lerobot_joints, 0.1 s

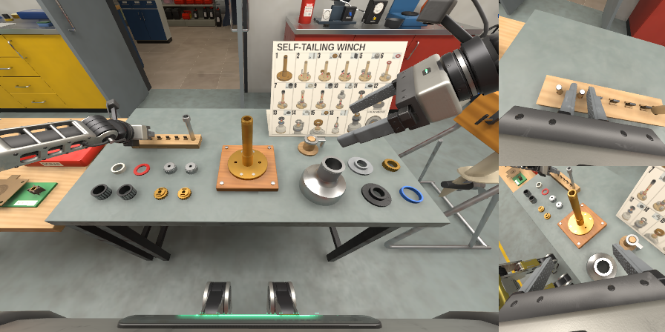R joints 116 80 -99 128 -68 61 -11, 384 -195 282, 33 55 -77, 86 -51 0, 110. L joints 76 58 -101 76 -127 24 46, 629 396 51, 74 -1 -67, -1 -100 1, 20. Torso joints 380. Base. Head 0 50. Camera 117 0 468, 64 0 -77, 0 -100 0
{"right_j1.pos": 116.3, "right_j2.pos": 79.5, "right_j3.pos": -98.5, "right_j4.pos": 127.9, "right_j5.pos": -68.2, "right_j6.pos": 61.4, "right_j7.pos": -11.3, "right_grip.pos": 100, "left_j1.pos": 76.0, "left_j2.pos": 57.9, "left_j3.pos": -100.9, "left_j4.pos": 75.5, "left_j5.pos": -127.1, "left_j6.pos": 23.6, "left_j7.pos": 45.8, "left_grip.pos": 18, "t1.pos": 379.9, "forward.pos": 0.0, "left.pos": 0.0, "turn_left.pos": 0.0, "pan.pos": 0.1, "tilt.pos": 50.1}

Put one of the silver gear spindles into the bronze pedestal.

{"right_j1.pos": 116.3, "right_j2.pos": 79.5, "right_j3.pos": -98.6, "right_j4.pos": 127.9, "right_j5.pos": -68.2, "right_j6.pos": 61.4, "right_j7.pos": -11.4, "right_grip.pos": 100, "left_j1.pos": 75.9, "left_j2.pos": 57.8, "left_j3.pos": -100.7, "left_j4.pos": 75.7, "left_j5.pos": -128.0, "left_j6.pos": 24.0, "left_j7.pos": 46.3, "left_grip.pos": 0, "t1.pos": 379.9, "forward.pos": 0.0, "left.pos": 0.0, "turn_left.pos": 0.0, "pan.pos": 0.0, "tilt.pos": 50.0}
